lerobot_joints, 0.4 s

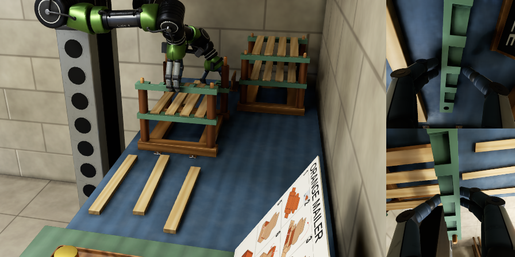R joints 1 -35 130 39 -95 94, 231 -156 236, -3 -2 -100, -1 -100 2, 28, tips 0 -24 145, 12 22 145, -12 22 146. L joints 62 -14 78 46 -56 89, 264 427 19, 0 0 -100, 100 -9 0, 43, tips 0 31 145, 12 -30 146, -12 -30 146. Torso joints 816. Base. Camera 539 -1405 688, -18 89 -43, 98 20 0
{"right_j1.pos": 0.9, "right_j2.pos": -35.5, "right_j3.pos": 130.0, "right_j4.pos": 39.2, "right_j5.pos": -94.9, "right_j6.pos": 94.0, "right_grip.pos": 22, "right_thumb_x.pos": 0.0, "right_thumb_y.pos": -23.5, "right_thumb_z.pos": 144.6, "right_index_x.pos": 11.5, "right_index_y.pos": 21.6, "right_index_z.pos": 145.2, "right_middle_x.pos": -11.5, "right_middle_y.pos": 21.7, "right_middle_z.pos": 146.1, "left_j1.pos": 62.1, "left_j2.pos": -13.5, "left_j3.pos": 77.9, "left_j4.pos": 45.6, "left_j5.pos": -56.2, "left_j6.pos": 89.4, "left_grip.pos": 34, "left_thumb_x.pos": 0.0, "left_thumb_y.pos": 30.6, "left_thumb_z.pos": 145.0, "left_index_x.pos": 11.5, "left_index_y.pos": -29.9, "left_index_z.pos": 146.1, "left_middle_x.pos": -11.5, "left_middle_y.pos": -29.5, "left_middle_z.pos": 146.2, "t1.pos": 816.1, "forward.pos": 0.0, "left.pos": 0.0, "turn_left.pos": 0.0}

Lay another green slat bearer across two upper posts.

{"right_j1.pos": 0.7, "right_j2.pos": -35.4, "right_j3.pos": 130.0, "right_j4.pos": 39.1, "right_j5.pos": -94.8, "right_j6.pos": 94.2, "right_grip.pos": 23, "right_thumb_x.pos": 0.0, "right_thumb_y.pos": -24.7, "right_thumb_z.pos": 144.6, "right_index_x.pos": 11.5, "right_index_y.pos": 22.7, "right_index_z.pos": 145.3, "right_middle_x.pos": -11.5, "right_middle_y.pos": 22.8, "right_middle_z.pos": 146.2, "left_j1.pos": 62.0, "left_j2.pos": -13.3, "left_j3.pos": 77.6, "left_j4.pos": 45.5, "left_j5.pos": -56.2, "left_j6.pos": 89.4, "left_grip.pos": 28, "left_thumb_x.pos": 0.0, "left_thumb_y.pos": 26.6, "left_thumb_z.pos": 145.0, "left_index_x.pos": 11.5, "left_index_y.pos": -25.9, "left_index_z.pos": 146.1, "left_middle_x.pos": -11.5, "left_middle_y.pos": -25.5, "left_middle_z.pos": 146.2, "t1.pos": 815.8, "forward.pos": 0.0, "left.pos": 0.0, "turn_left.pos": 0.0}
